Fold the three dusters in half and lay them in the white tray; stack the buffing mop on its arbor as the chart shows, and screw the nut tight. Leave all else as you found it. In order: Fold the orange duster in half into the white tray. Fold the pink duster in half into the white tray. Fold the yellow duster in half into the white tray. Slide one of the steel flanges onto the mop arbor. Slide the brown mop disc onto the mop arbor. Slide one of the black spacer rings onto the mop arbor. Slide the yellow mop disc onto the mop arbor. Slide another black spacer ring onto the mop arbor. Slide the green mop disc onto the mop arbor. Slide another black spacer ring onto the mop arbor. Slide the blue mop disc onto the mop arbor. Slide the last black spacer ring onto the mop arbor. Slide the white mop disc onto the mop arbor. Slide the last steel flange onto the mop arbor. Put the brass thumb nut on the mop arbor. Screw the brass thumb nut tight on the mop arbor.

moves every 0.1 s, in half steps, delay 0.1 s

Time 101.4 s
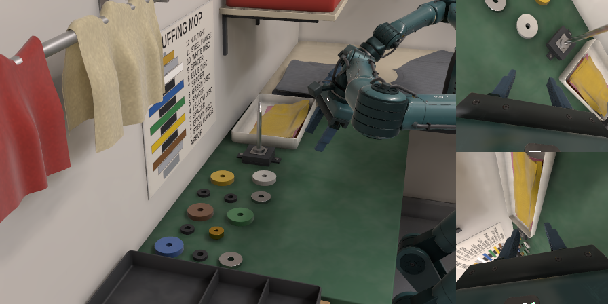C526 R574648649428565477565575512050e672601707 L551652575459591513483479596065e569600494

R494500475498486512500 L471508467489526504503
R494500473498486512500 L468508471489526504500e514496472
R492498472498486514500 L465510474489524504500e512498476
R492498472498486514500 L463510476489524504500
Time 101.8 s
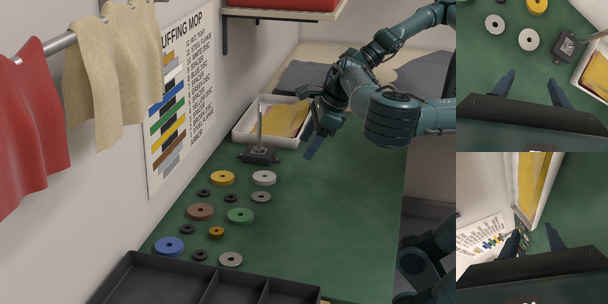C526 R573648643425558468556581517050e672603707 L545654568459590513503487599068e572600486

R492500470498486512500 L463512480489524504500
R493500469498484512500 L462512486489526504500
R491500468498486512500 L461512492489524504503
R492500472498488512500 L464510495491522505500
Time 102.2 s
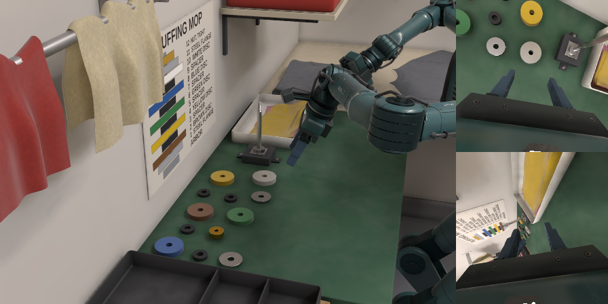C526 R571647637424550459545586522050e669604707 L537657564459590513522496597068e574602483

R495500481499492508500 L478508499493514503500
L492502499
hold
hold
hold
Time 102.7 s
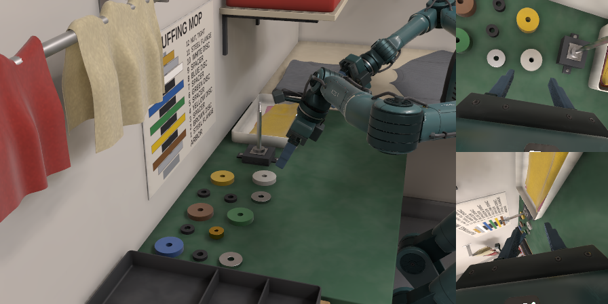C526 R570647634424547455540588523050e666605707 L533658564458590513530500595071e573602483

hold
B501502500
B502508500
B504516500
B506523500
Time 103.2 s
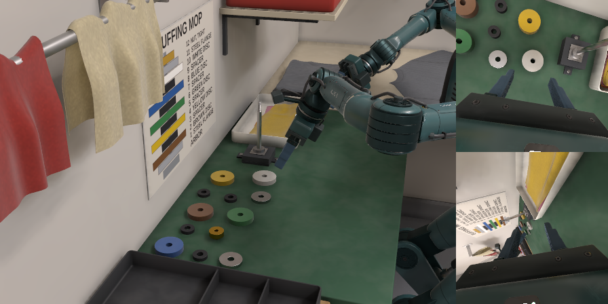C526 R569648632424547455540589523050e666605706 L532658562458590513530500595071e573602482

B508528500
B509531499
B509530499
B508527500
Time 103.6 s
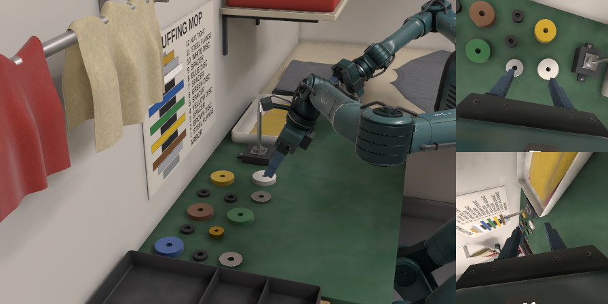C526 R562647621424547456540588523050e659605696 L524658551458590513530500595071e566602472

B506521500
B503514500
hold
hold
